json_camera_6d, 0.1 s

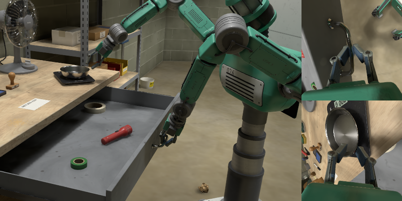R -308 -183 1827, -67 69 25, 74 64 21, 25. L 61 172 1475, -30 71 64, 91 42 -5, 8. Base. Camera 1442, 7 -94 -33
{"right": {"position": [-0.308, -0.183, 1.827], "rotation": [0.018, -0.327, 0.945, 0.739, 0.641, 0.208], "gripper": 0.025}, "left": {"position": [0.061, 0.172, 1.475], "rotation": [0.305, -0.568, 0.765, 0.905, 0.423, -0.047], "gripper": 0.008}, "base": [0.000, 0.000, 0.000]}

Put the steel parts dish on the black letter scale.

{"right": {"position": [-0.306, -0.187, 1.825], "rotation": [0.018, -0.327, 0.945, 0.738, 0.641, 0.208], "gripper": 0.065}, "left": {"position": [0.061, 0.173, 1.475], "rotation": [0.304, -0.568, 0.765, 0.906, 0.422, -0.047], "gripper": 0.029}, "base": [0.000, 0.000, 0.000]}
